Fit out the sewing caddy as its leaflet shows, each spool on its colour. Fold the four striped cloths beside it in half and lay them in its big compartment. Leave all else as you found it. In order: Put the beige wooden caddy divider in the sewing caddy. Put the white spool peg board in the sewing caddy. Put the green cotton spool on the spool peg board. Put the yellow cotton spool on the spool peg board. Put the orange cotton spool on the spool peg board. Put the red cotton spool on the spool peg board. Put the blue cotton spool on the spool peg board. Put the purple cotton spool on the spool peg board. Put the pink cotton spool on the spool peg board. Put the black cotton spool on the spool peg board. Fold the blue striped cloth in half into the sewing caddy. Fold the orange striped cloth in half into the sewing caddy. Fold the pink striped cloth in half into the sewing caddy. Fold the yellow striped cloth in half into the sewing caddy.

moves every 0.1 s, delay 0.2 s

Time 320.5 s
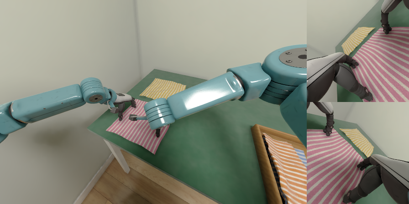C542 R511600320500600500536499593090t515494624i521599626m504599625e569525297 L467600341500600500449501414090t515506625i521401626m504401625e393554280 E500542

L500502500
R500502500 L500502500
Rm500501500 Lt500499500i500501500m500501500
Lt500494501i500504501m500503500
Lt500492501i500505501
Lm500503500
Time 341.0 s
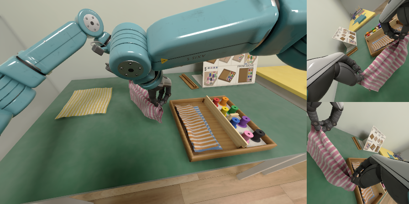C542 R506563318500600500567500574000t518540624i522553623m504547617e560503289 L476557355500600499412500453000t517458623i522446624m505454617e414535293 E500542

B502499428
B502499432
B502500437
B501500442
B501499449
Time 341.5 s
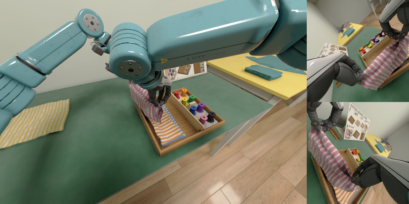C542 R505563318499600500567500574000t518539624i522553623m504547617e560503289 L476557355500600499412500453000t517458623i522446624m505454617e414535293 E500542

B501499456
B501500463
B501500471
B501500480
B501500488
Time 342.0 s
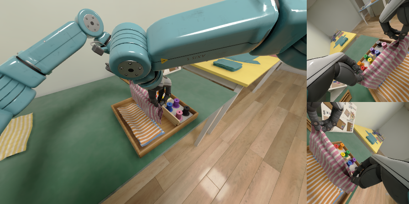C542 R506563318500600500567500574000t518539624i522553623m504547617e560503289 L476557355500600500412500453000t517458623i522446624m505454617e414535293 E500542

hold
hold
hold
hold
hold
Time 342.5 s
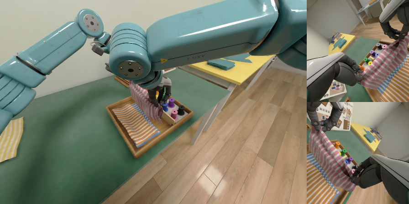C542 R506563318500600500567500574000t518539624i522553623m504547617e560503289 L476557355500600500412500453000t517458623i522446624m505454617e414535293 E500542

hold
hold
hold
hold
hold
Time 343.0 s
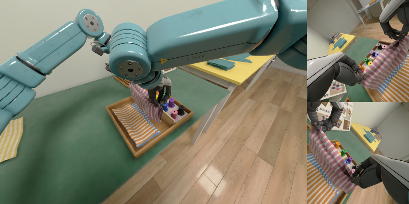C542 R506563318500600500567500574000t518539624i522553623m504547617e560503289 L476557355500600500412500453000t517458623i522446624m505454617e414535293 E500542

hold
hold
hold
hold
hold
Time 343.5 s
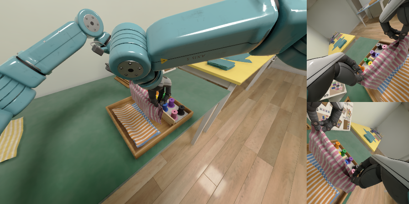C542 R506563318500600500567500574000t518539624i522553623m504547617e560503289 L476557355500600500412500453000t517458623i522446624m505454617e414535293 E500542

hold
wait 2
R504505503500499500500 L504503503
R508511507 L508506507500499500500
R510515509500499500500 L510509509
R510516509 L510510510
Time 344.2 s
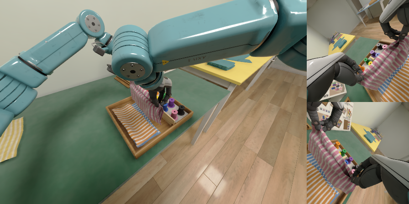C542 R507565319500600500566500575000t518539624i522553623m504547617e561504290 L478559356500600500412500452000t517458623i522446624m505454617e416535294 E500542

R509516508 L508510508501500500500
R507515507 L506510506
R505516504 L504511504
R503517503 L503512503
R502516501 L502513502
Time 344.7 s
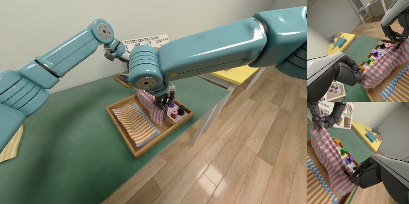C542 R511573323500600500566500575000t518539624i522553623m504547617e564508292 L482564360500600500412500452000t517458623i522446624m505454617e420538296 E500542

R500515500 L500514501
R497514497 L497516498
R494514495 L493517495
R491513493 L491518493
R490513492501500499500 L490518492
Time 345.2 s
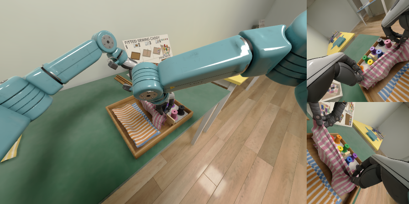C542 R510581322500600500566500575000t518539624i522553623m504547617e563512294 L481572360500600500412500452000t517458623i522446624m505454617e418542295 E500542

R489513491501500498500 L488519490501500499500
R487513490501500498500 L486519489502500498500
R486511489502500498500 L485518488502500497500e475512487
R487511489502500498500e482510502 L484518488502500497500e475511486
R487511489502500497500e483516503 L483518486502500497500
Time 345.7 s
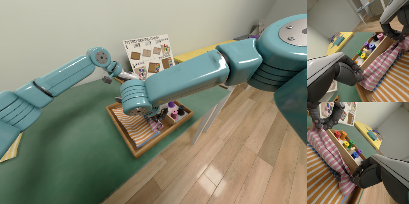C542 R504588318503600502566496575000t518539624i522553623m504547617e554516295 L475582354502600503412504452000t517458623i522446624m505454617e407550290 E500542

R487511490502500497500e484522504 L482518486502500497500
R487509490502500497500e484522503 L482515486501500497500
R488508490502500498500e485521502 L484514487501500498500
R489507491502500498500e487519501 L485512488501500498500
R490507491502500498500e487516500 L486510489
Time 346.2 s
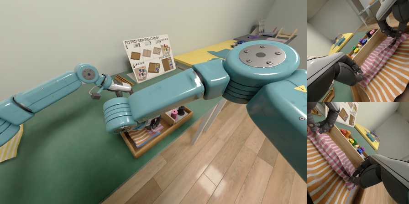C542 R498593312508600506565490575000t518539624i522553623m504547617e546526296 L466591347507600506413509452000t517458623i522446624m505454617e395555281 E500542

R490506492502500498500e487513499 L488508490501500499500
R492504494e490512499 L490507492
R495502496501500499500 L494503496
hold
L500500500
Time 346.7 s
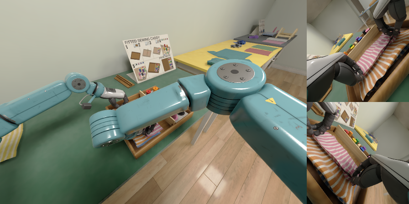C542 R494595309511599509565487575000t518539624i522553623m504547617e541532296 L460595343509599508413512452000t517458623i522446624m505454617e389557275 E500542

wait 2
L500500500
hold
R499500499
R497499498e499504500 L499500500
R495498496499500500500e498506500 L499500499
R493498495499500501500 L498500499
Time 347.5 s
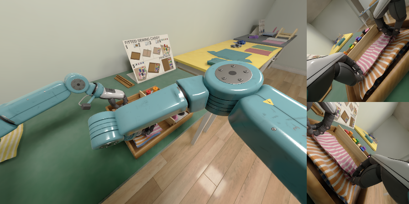C542 R493596308511599509565486575000t518539624i522553623m504547617e540533296 L460595343509599508413512452000t517458623i522446624m505454617e388557275 E500542

R493498494 L498500499
R493499494 L498500499
R494500495 L499500499
hold
hold
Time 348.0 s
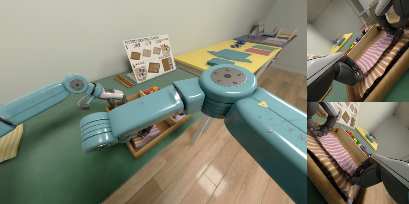C542 R490595306510599508565487575000t518539624i522553623m504547617e537534295 L459595342509599508413512452000t517458623i522446624m505454617e388557274 E500542

R501500500499500501500
hold
R500500500500500500500
Rt497493501i499508503m500515509
R500500501500500500500t496486501i499516503m500524510
